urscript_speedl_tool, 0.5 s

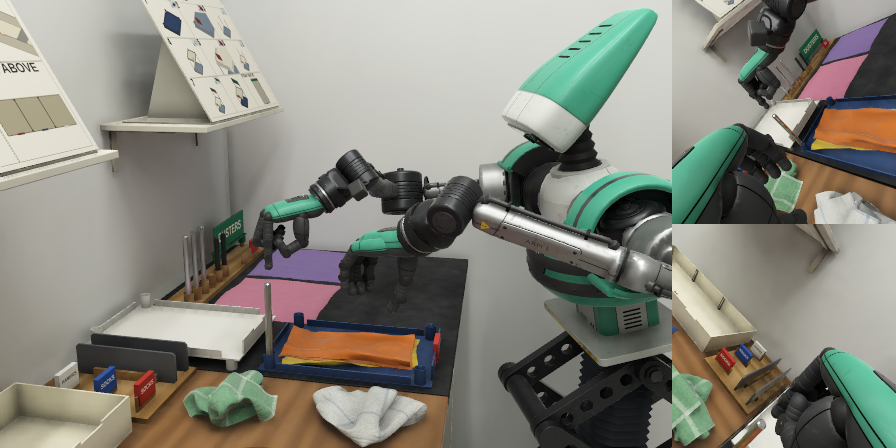R -116 355 1114, -31 94 -14, -92 -33 -20, 0, tips 21 44 80, 17 48 125, 6 43 74, -10 40 66, -22 39 60. L 62 345 926, -15 97 20, 62 25 -75, 41, tips 15 -19 124, 21 -75 125, 4 -75 125, -13 -75 122, -28 -77 110. Base. Camera 556, 0 25 97, 100 0 0

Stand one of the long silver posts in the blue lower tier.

speedl(in_tool([0.000, 0.000, 0.000, 0.00, 0.00, 0.00]), a=5) # right
rq_move(97) # right
set_thumb([-0.010, -0.089, 0.090]) # right
set_index([0.008, 0.106, 0.003]) # right
set_middle([-0.003, 0.083, 0.100]) # right
set_ring([0.000, 0.000, 0.000]) # right
set_little([0.000, 0.000, 0.000]) # right
speedl(in_tool([0.000, 0.000, 0.000, 0.00, 0.00, 0.00]), a=5) # left
rq_move(145) # left
set_thumb([0.000, 0.000, 0.000]) # left
set_index([0.000, 0.000, 0.000]) # left
set_middle([0.000, 0.000, 0.000]) # left
set_ring([0.000, 0.000, 0.000]) # left
set_little([0.000, 0.000, 0.000]) # left
set_base([0.000, 0.000, 0.000])
